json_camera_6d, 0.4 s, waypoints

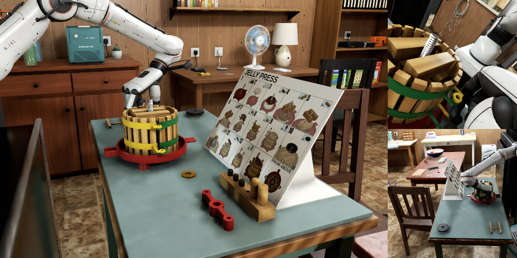R -178 -21 1111, -4 98 21, -71 11 -69, 0, tips 25 50 155, 27 80 157, 9 63 96, -14 59 85, -30 57 77. Base. Camera 414, 0 -95 -31
{"arm": {"position": [-0.178, -0.021, 1.111], "rotation": [0.698, 0.178, -0.694, -0.715, 0.113, -0.690], "gripper": 0.000, "thumb": [0.025, 0.050, 0.155], "index": [0.027, 0.080, 0.157], "middle": [0.009, 0.063, 0.096], "ring": [-0.014, 0.059, 0.085], "little": [-0.030, 0.057, 0.077]}, "base": [0.000, 0.000, 0.000]}

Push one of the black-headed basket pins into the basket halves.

{"arm": {"position": [-0.178, -0.014, 1.113], "rotation": [0.698, 0.177, -0.694, -0.715, 0.114, -0.690], "gripper": 0.000, "thumb": [0.025, 0.052, 0.154], "index": [0.027, 0.077, 0.156], "middle": [0.009, 0.063, 0.096], "ring": [-0.015, 0.059, 0.084], "little": [-0.030, 0.058, 0.077]}, "base": [0.000, 0.000, 0.000]}
